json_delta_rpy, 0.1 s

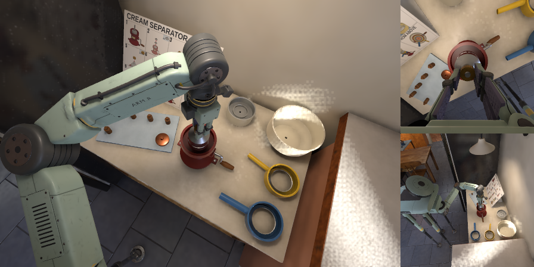R 688 108 216, 0 1 -100, -41 -91 -1, 29. Base. Camera 473 -26 690, 38 23 -90, 58 -81 4

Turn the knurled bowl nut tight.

{"arm": {"position": {"x": 0.0, "y": -0.5, "z": 0.0}, "grip": 0.00}}
